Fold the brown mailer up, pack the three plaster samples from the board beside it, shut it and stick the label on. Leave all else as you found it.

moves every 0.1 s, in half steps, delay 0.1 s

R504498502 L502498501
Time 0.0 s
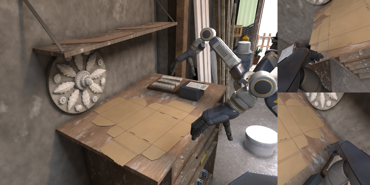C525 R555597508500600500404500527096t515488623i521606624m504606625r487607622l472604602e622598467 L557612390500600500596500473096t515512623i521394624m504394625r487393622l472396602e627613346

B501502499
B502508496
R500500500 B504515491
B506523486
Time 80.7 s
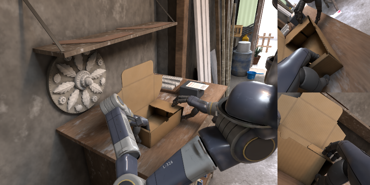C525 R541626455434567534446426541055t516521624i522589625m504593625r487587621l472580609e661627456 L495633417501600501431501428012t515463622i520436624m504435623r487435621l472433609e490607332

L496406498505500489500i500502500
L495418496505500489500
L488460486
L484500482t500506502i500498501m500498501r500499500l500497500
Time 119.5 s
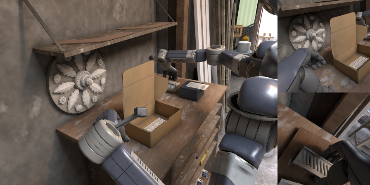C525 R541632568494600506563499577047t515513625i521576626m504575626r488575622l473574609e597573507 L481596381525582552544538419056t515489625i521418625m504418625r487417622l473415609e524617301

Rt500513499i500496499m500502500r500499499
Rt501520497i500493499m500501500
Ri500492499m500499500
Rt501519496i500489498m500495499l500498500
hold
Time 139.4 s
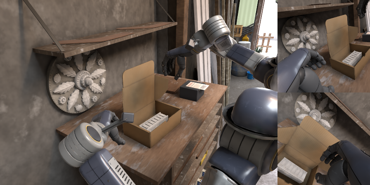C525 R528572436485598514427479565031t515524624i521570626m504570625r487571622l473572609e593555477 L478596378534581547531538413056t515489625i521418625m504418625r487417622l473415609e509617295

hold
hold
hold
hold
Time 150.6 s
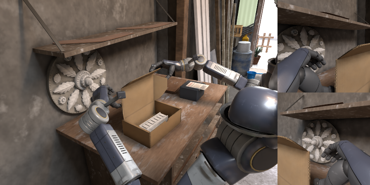C525 R517591482433558454426443535056t515511624i521582626m504582625r487583622l472585609e637612475 L473591431537558573545557432056t514489624i521418625m504418625r487417622l473415609e499621321

R501498452499486502500 L544496510502514501500
R497496451503484503500 L542496514503516503500
R494496452506484507500 L543496512504514506500t502499500
R508502460509490510500t502501500e501520487 L538502497509508510500
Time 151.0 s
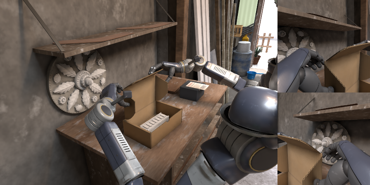C525 R516591472436558449425439525057t513510624i521582626m504582625r487583622l472585609e634614473 L482591433542558570536560429057t513490624i521418625m504418625r487417622l473415609e500622323

R524508464510496513500e519530476 L536508481512504514500t503498500
R531510468512500514500t503502500 L536510472512500514500t503498500
R532512470513500516500 L536512472513500514500
R531518474514500517500t503502500 L533518475514500517500t503499500
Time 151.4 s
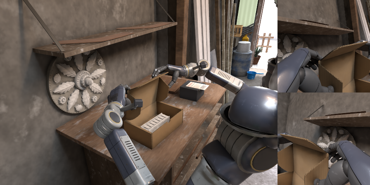C525 R523594466430555454432429518056t514511624i521582626m504582625r487583622l472585609e638622466 L489594427536555575528571435056t515488624i521417625m504418625r487417622l473415609e509630321

R528524475514500517500t503501500 L529522478516500518500t503499500
R527528477516500520500 L526526479516500518500
R526530479517500520500 L525530478517500520500
R523532482517500520500 L522534479517500520500e566532504
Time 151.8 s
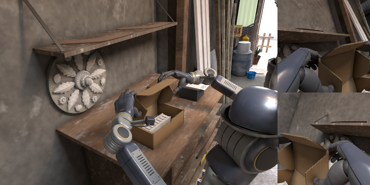C525 R528600461422549461444418508056t516512624i521583626m504582625r487583622l472585609e640634452 L494600423528549583516582446055t516488624i521417625m504418625r487417622l473415609e524639321

R520532484516500520500 L517532481516500518500i501502500
R512520492t501499501 L509520489511500511500t501501500
R503506497503500503500i500498500 Lt500501500
Lt500501501i500502500
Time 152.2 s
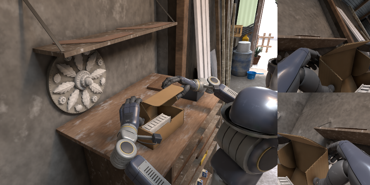C525 R530603460419546464450414504056t516511625i521583626m504582625r487583622l472585609e640640442 L496603421525545586511587451056t516488624i522417625m504418625r487417622l473415609e533643322

hold
Lt499500500
Rt500500499 Lt499500500i499502500
Ri501498499
Re488506488
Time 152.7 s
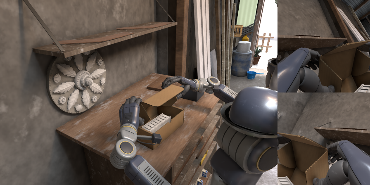C525 R530603460419546464450414503057t516511624i521583625m504582625r487583622l472585609e639639442 L496603421525545586511586451057t515489625i521417625m504418625r487417622l473415609e532643322

Rt499500500i501499500m500501500r500501500l500501500e480512481
R513484510499502497500t499493500i500506500m500507500r500507500l500507499e484506496
R531460529498502495500t499492500i500508500e502490525 L501500498t500499500
R534448528496504485500t500492500
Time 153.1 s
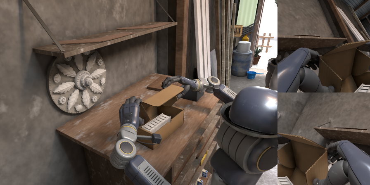C525 R533599463420547464448415505067t515505624i522587625m504588625r487588622l472591608e637640443 L496603421525545586511586451057t515489625i521417625m504418625r487417622l473415609e532643322

R521452511494510473500t500498500i499502500m500502500
R510458496492512468500t500501500l500499500 L502500496
R507458490490512467500 L500500496
R505458489490510467500l500499501 Lt500499499
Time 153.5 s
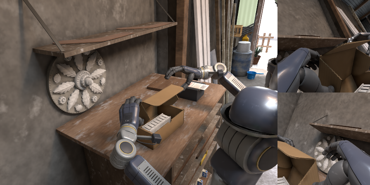C525 R536591464428560466433427513071t515503624i521590625m504590625r487590622l472591608e643630457 L495603421525545586511586451057t515489625i521417625m504418625r487417622l473415609e532643322

R505458489491510466500l501499501 L501498498i501503499
R507458490491512466500 L499498497
R507458488490512467500l500501500 L500498496i501503500
R504462486488510467500e491400561 Li500503500
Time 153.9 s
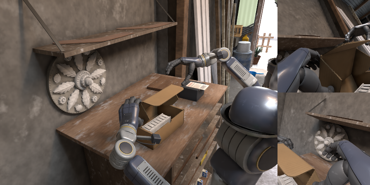C525 R538583462443575467418448524071t515503624i521590625m504590625r487590622l473590609e644610474 L495603420525546585511586451057t515489624i521417625m504418625r487417622l473415609e532643322

R499468487489512465500
R493474480493512466500 L500500496t501498500
R486480472499510467500 Lt501498501i500504500
R473490460503510467500
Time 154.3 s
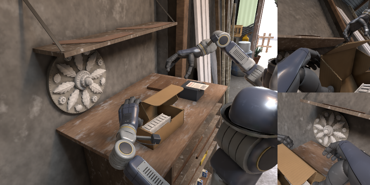C525 R537576458464587466409476535071t515504624i521590625m504590625r487590622l473591609e638588484 L495603420525546586511586451057t514489624i521417625m504418625r487417622l473415609e532643321

R459506448508510466500 Lt501498501
R451516442510508465500e412402508 L500498496
R449518441510508465500e402406495
R451520442510510467500e395420481 L500500496t501498500i500504501
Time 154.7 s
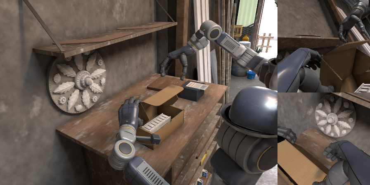C525 R528579448484595473408496539071t515504624i521590625m504590625r487590622l473591609e619566486 L495603420525546585511586451056t515489625i521418625m504418625r487417622l473415609e532643321

R451520442510510467500t500502500i500498500m500499500l500499500e391430469
R456522446512508472500t500504500i500497500r500498500e401444462 Lt501499500
R465528455511506479500t501509500i500495500m500498500 L501500498
R481538468510506491500t500501500i500500501 L501500498i500504499
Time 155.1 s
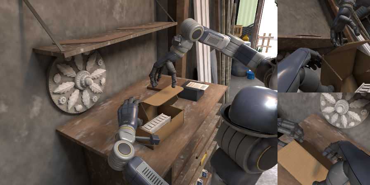C525 R518585436507598482413515547064t515508624i521586625m504589625r487588622l473586610e598554479 L494603419525545586511586451055t515488625i521417626m504418625r487417622l473415609e532643321

R498546484511502509500t500499500i500500501m500498500r500499500l499503499 L501498498t501501499i500503499m500499500r500499500l500499500
R509536495509500515500i500501500l499503499 L484484487t501511499i499493499m500490500r500491500l501495499
R510516498506500511500 L456462470t500518500i499483500m500484500r500485500l500487496
R506506496504500510500 L447462471492500503500t499515500i500483500r500487500
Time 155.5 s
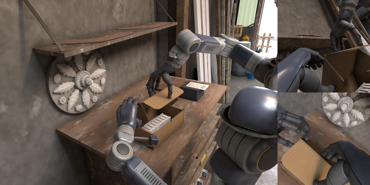C525 R517592434501599488413507549065t515507624i521587626m504587625r487588622l473586610e597556480 L491601417525545586511586451065t516494624i521415625m504412625r487411622l473411609e527641320

R504504495503500508500l499503499 L461480490478502506500t499507500
R504504495503500508500i501499500 L475496507469504506500e422450478
R505504498503498508500e510496502 L480506516467504506500e427446482
R505502498505498509500i501498500 L481508518467504506500
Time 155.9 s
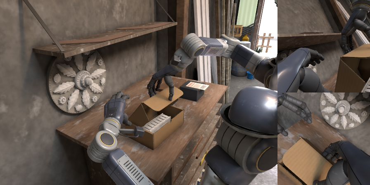C525 R517593433494599491413500549065t515507624i521587625m504587625r487588622l473586610e599556480 L482598416524561576506577436088t515505624i521401625m504402625r487401622l472402605e511630315

R506502496505500509500t500500501 L482510521468504508500
R506504496503500508500 L481510520468504508500
R507504499503500508500 L481510520466504507500
R507502499505500509500t500501500 L481510520466504507500
